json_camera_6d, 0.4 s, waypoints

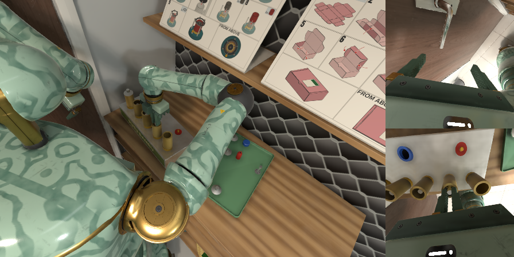R -148 -29 799, -8 65 76, 75 54 -38, 10. L -456 -91 672, -68 27 68, 55 81 23, 110. Base. Camera 772, 8 -64 -76
{"right": {"position": [-0.148, -0.029, 0.799], "rotation": [0.656, -0.538, 0.529, 0.751, 0.537, -0.384], "gripper": 0.010}, "left": {"position": [-0.456, -0.091, 0.672], "rotation": [0.489, -0.530, 0.693, 0.546, 0.805, 0.231], "gripper": 0.110}, "base": [0.000, 0.000, 0.000]}

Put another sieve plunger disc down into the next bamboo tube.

{"right": {"position": [-0.147, -0.030, 0.800], "rotation": [0.656, -0.539, 0.529, 0.751, 0.537, -0.384], "gripper": 0.022}, "left": {"position": [-0.456, -0.090, 0.672], "rotation": [0.489, -0.530, 0.693, 0.546, 0.805, 0.231], "gripper": 0.110}, "base": [0.000, 0.000, 0.000]}
